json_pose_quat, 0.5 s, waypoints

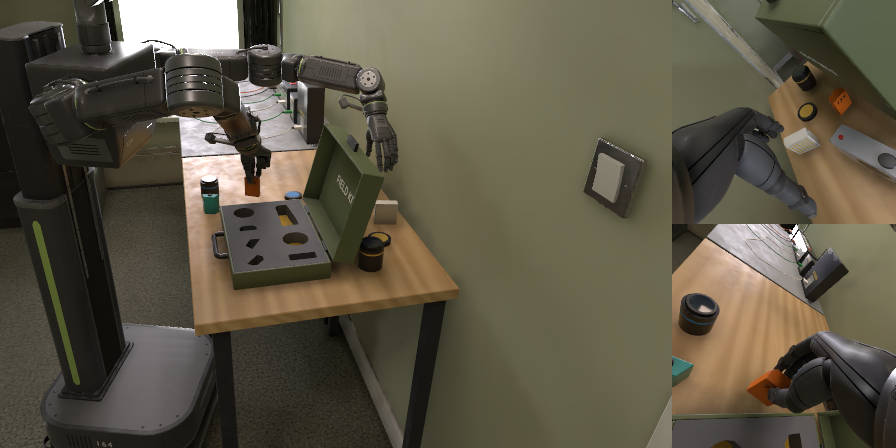R 376 68 900, 1 0 -100, 16 99 0, 15, tips 13 25 104, 20 53 106, 5 53 106, -8 34 47, -18 35 43. L 686 135 942, 0 0 -100, -39 92 0, 81, tips 13 10 103, 18 -89 104, 3 -90 105, -11 -90 102, -24 -88 86. Base. Camera 655 -1183 1485, -4 87 -49, 100 7 4
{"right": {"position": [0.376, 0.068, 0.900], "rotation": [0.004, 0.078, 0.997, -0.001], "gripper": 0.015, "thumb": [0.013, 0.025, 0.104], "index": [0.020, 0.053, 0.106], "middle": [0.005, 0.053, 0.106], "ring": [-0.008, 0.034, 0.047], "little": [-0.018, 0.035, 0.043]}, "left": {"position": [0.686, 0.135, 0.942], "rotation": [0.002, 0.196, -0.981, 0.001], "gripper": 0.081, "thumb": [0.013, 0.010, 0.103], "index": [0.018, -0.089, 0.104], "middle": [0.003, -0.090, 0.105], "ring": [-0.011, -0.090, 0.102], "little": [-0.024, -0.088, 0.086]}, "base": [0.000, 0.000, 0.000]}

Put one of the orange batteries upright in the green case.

{"right": {"position": [0.392, -0.061, 0.924], "rotation": [0.003, -0.125, 0.992, -0.001], "gripper": 0.001, "thumb": [0.015, 0.041, 0.099], "index": [0.019, 0.045, 0.103], "middle": [0.005, 0.046, 0.103], "ring": [-0.009, 0.036, 0.047]}, "left": {"position": [0.686, 0.134, 0.942], "rotation": [0.002, 0.197, -0.980, 0.000]}}
